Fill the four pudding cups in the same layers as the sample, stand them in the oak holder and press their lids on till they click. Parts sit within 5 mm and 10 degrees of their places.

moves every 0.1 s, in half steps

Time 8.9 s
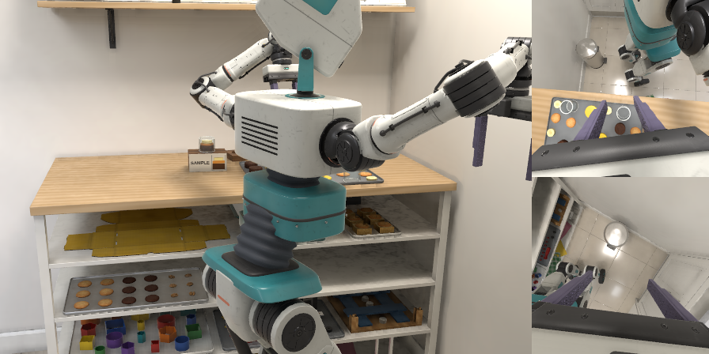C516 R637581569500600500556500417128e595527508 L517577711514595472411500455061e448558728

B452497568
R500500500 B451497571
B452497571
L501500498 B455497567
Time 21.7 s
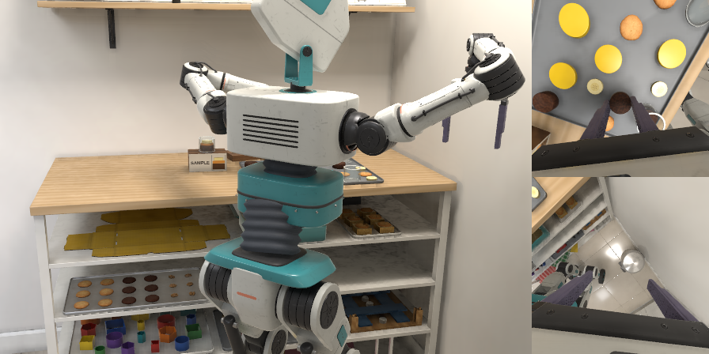C516 R644581640500600500584500445128e629527568 L516629744500600500568500427048e443546737

L555462494e553470509
L576468493e574468512
L592470491e587472511
L599478490e595478508
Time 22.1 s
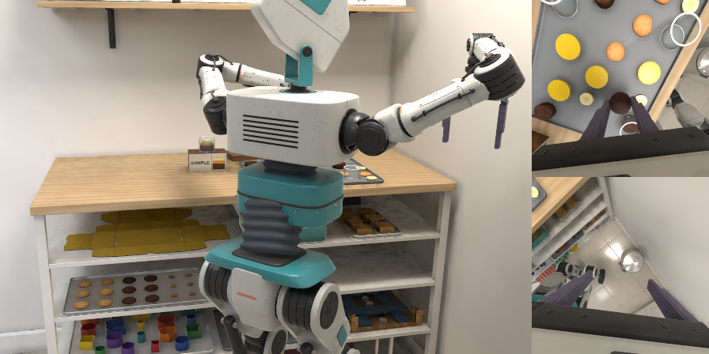C516 R644581640500600500584500445128e629527568 L532621742499600500568500427048e459539740

L601482491
L601486491
L600488493
L600492493
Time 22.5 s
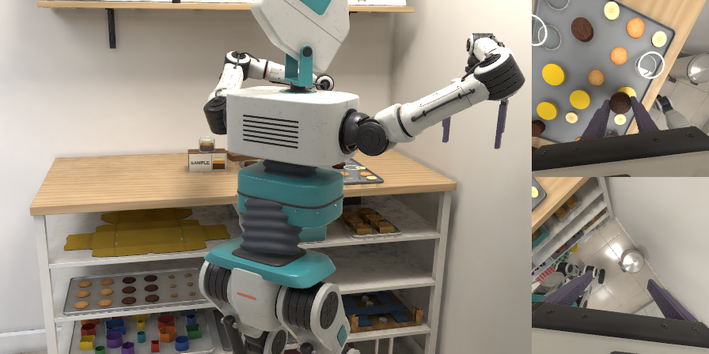C516 R644581640500600500584500445128e629527568 L554618740499600500568500427048e481538739

L596496491
L580498493
L561498497
L533498500
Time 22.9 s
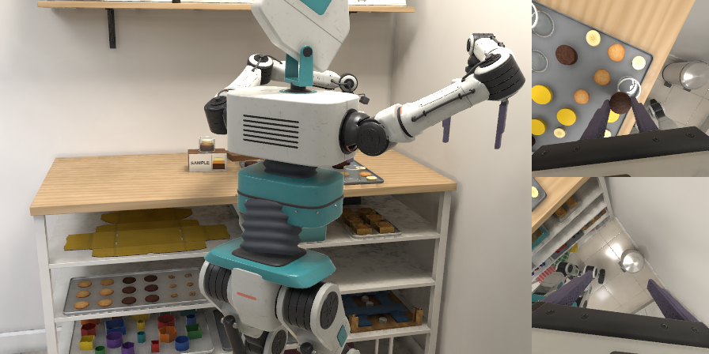C516 R645581640500600500584500445128e629527568 L572617738499600499568500427048e498540735

hold
hold
L500500500501500498500
L500500500
